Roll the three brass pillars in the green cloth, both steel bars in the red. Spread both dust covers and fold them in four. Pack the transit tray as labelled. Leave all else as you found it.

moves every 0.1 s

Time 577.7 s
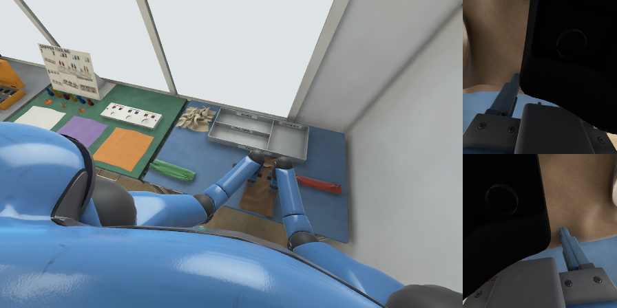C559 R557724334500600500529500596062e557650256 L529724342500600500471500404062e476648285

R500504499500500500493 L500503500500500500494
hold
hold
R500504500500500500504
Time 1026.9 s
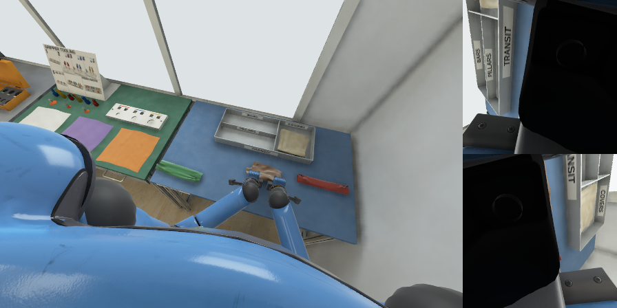C559 R558708333521573565521431570006e559653217 L531708341520573566479569430007e454653260

R495510484501499500500 L495509484
R495509484 L495510484501500500500
R496509485501500500500 L496509485
R496509486 L496509486
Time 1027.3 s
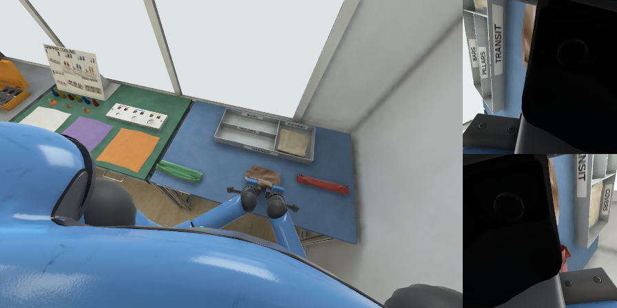C559 R556712326520572567521430569006e561652212 L529712334520572567479569431007e449653257

R496508486 L496508486501501499500
R496508487501500500500 L496508487
R496508487 L495508487
R496507487 L496508488
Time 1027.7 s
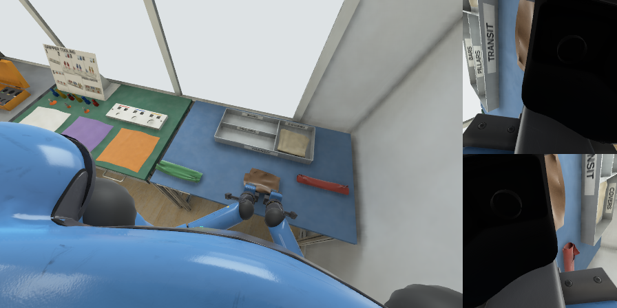C560 R555715320520571567521430568006e563651207 L527715329521571567480570432007e445653256

R496508488 L496508488
R497508489 L497507489
R497507490 L497507490
R497506491501500499500 L497507491501500500500
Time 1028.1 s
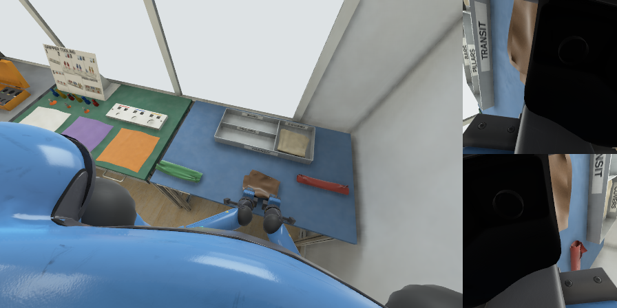C560 R553718316520571568520429568006e565650205 L526719324521571567480571432007e443653255

R498506492 L498506492
R498506494500500500500 L498505494
R498505495 L498505495
R499503496 L499504496
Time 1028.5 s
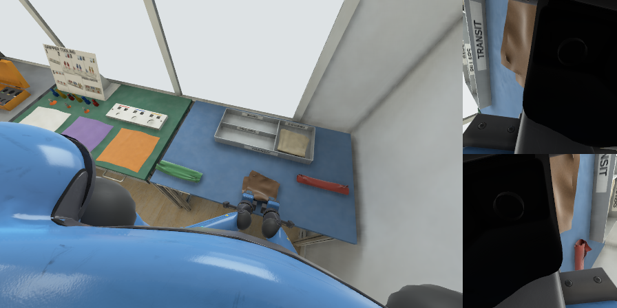C559 R552721313521570568520429568006e567650204 L525721321521570568480571433007e442653256

R499502497 L499502497
L499501498
R500501499
hold
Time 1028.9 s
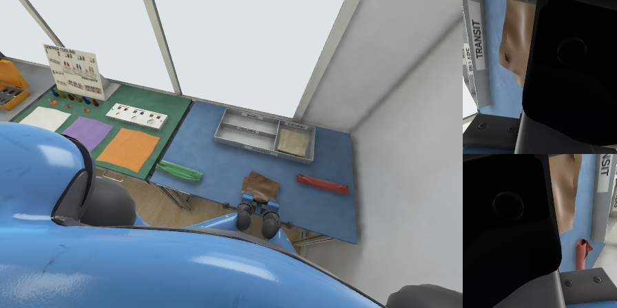C560 R552722312521570568520429568006e567649204 L525721321521570568480571433007e441652256

L500500500
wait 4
R501499501 L501500501
hold
hold
hold
L500499500
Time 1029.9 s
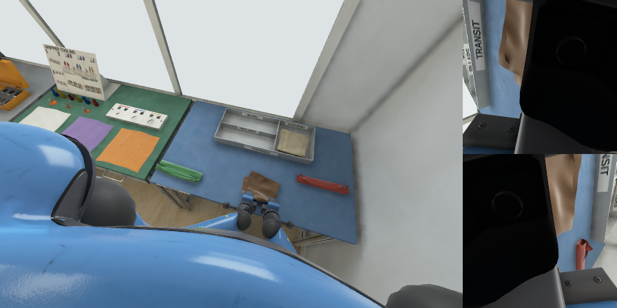C560 R552721313521570568520429568006e567649204 L525722321521570568480571433007e442653256

R500499501500500500510 L500499500500499500503
R500499501500500500503 L500498501
R500498502500500500510 L501498502500500500510
R501497502 L501498503
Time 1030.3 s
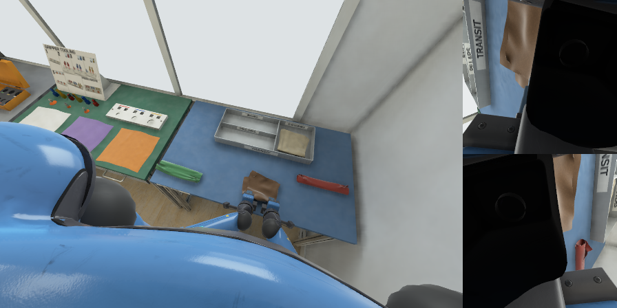C559 R552721313521570568520429568009e567650204 L525721321521570568480571432017e442653256

R501497502500500500515 L500497503500500500507
R501498502 L500497502
R500497502500500500516 L500498501499500500507
R500497501498500501500 L500498500498500501500
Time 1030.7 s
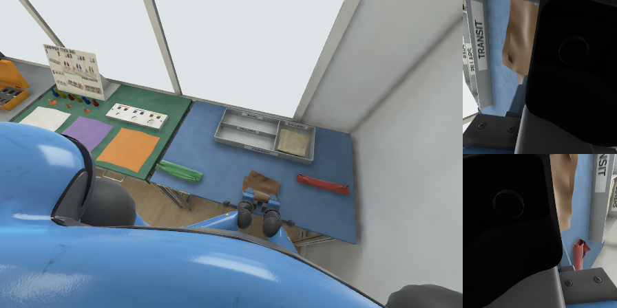C560 R553720314521571568520429568031e567650204 L525720322521571567480571432031e442653256

R500498499495500501508 L500498498496500502508
R499499494491500502500 L499498495491500502500
R497498491487500504507 L497498492487500504507
R497497490485500505500 L497497490485500505500
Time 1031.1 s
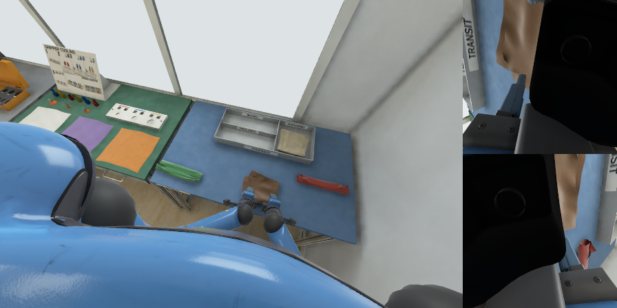C560 R552719312518579558523439576046e565650205 L524719320517580558477561424046e443653255

R497496491484500505500 L498496491484500505500
R498494495483500505500 L499494495483500505500
R499492499483500505507 L499491498483500505508
R500491500483500505500 L500490500483500505500
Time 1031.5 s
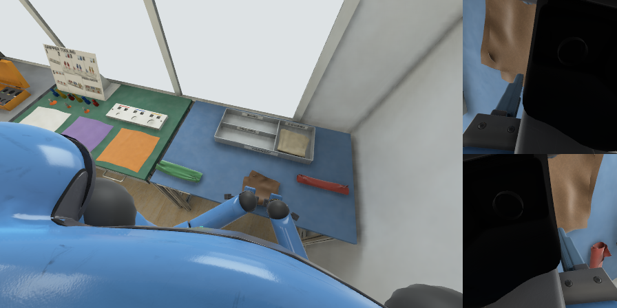C559 R551716309511592537527462589053e561652211 L524716318511593536473538411054e448653257

R500489501483500505500 L500490501484500505500
R501489504485500504500 L499489505485500504500
R502490506487501503500 L498489508487500504500
R503490510490501503500 L496490513491500503500
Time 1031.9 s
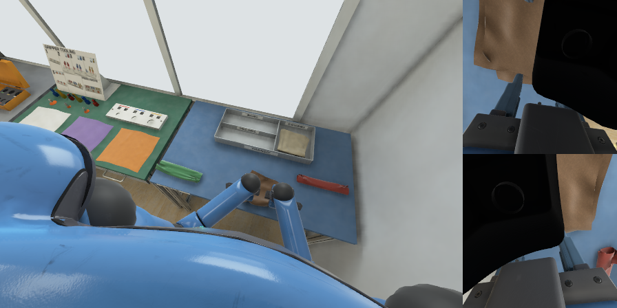C560 R552712311505599515528484595053e558653223 L523712319505599514471515405054e457653262

R505490514493500502500 L494491517494500503500
R505491516494500501500 L493491519495500502500
R505491517495500501500 L493490520495500502500
R505491516496500502500 L493491520495500502500
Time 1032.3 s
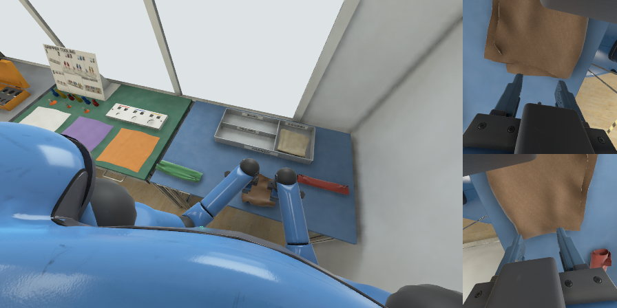C559 R554708317502600505529494596053e557653235 L521708327502600505471506405054e462653268

R505491515496500502500 L494492518496500501500
R503493511497500501500 L495494513497500501500
R502496506498500500500 L497496508498500501500
R501498502 L498498504
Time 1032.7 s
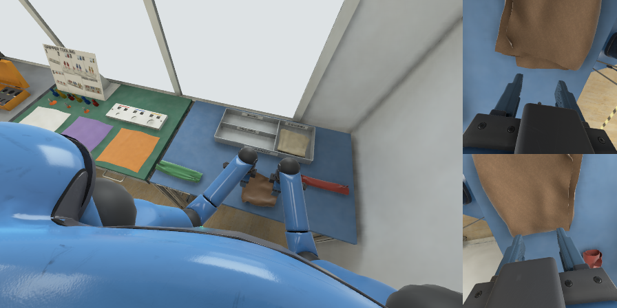C560 R555705322500600501529499596053e557652242 L518705333501600500471500404054e465652273

R500499501 L499499501
hold
hold
R500500502500502500500 L499500501500498500497
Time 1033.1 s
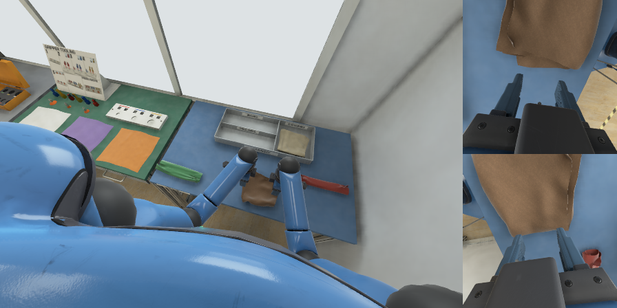C559 R555705323500600501529499596053e557652243 L518705334501600500471500404054e466652274

R499501504500504500500 L497500503500495500500
R498501506500508500500 L494500505500492500500
R497501508500511500500 L491500507500489500500
R496502511500514500500 L488501508500486500500
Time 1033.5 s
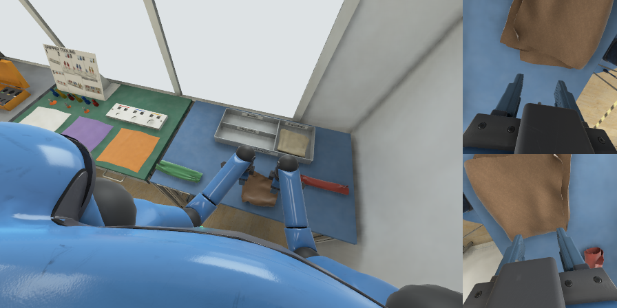C560 R555705325500600500539499592053e557652245 L516705336501600500482500402051e465652274

R495502513500516500500 L487501510500484500500
R495502514500517500500 L487501510500483500500
R495503514500518500500 L487500511500483500500
R495503514500517500500 L486501510500483500500
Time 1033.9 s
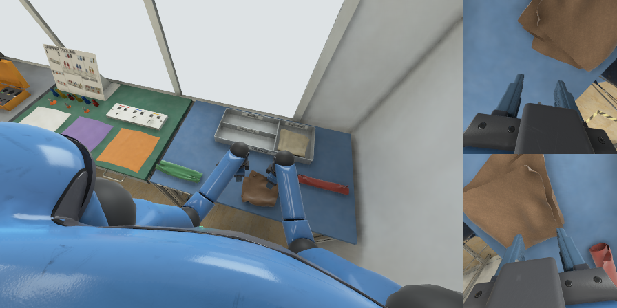C560 R552707331501600500562500579053e556651251 L510706340501600500508500400051e464652274

R496502514500517500500 L486501510500483500500
R496502513500517500500 L486501510500483501500
R495502513501517500500 L487500511500483501500
R495503513501517500500 L488501510500483500500
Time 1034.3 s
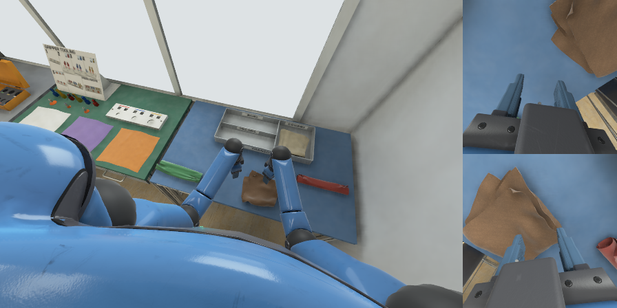C560 R550708337501600500580499560053e555649257 L504706345500600500533500406051e463652276

R496503512500517500500 L490501509500483500500
R496503511500517501500 L492501507500484500500
R495503510500517501500 L494501506500485500500
R495504508500517500500 L496501505500485500500
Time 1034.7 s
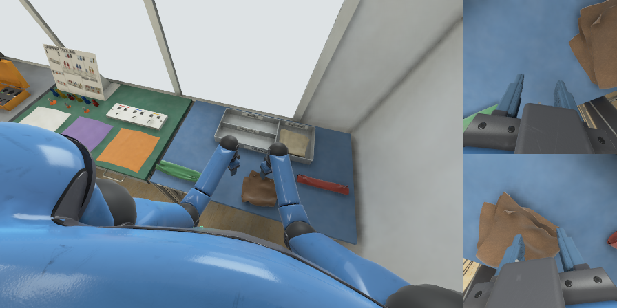C560 R548710342500600500593500537053e555647263 L500707348500600500556500417051e463651277

R495504507501517500500 L498501504500486500500
R495504507501517500500 L498501504500486500500
R495504508500517500500 L498501504500485500500
R495505508500517500500 L498501504500485500500
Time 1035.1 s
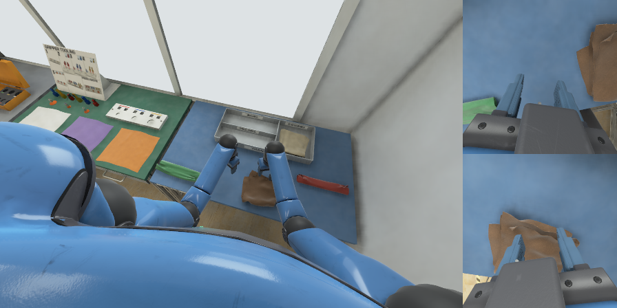C559 R546712346500600500599500511053e554645266 L499707350500600500573500432051e463651279

R495505507500517500500 L498501504500486500500
R495504507500517500500 L498501503500486500500
R495504507500517500500 L498501503500486500500
R495504508500517500500 L498501504500486500500
